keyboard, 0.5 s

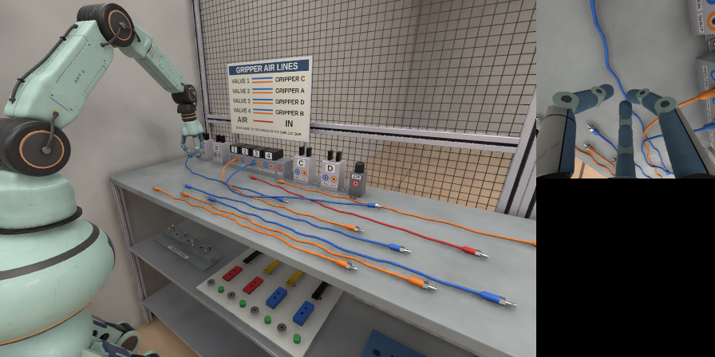R -317 272 1076, 7 99 7, 100 -6 -6, 15, tips 0 -26 146, 9 5 147, -8 5 147. Base. Camera 366, -1 34 94, 100 2 0

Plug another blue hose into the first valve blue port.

> d52 f7 s97 k1 q20 j8
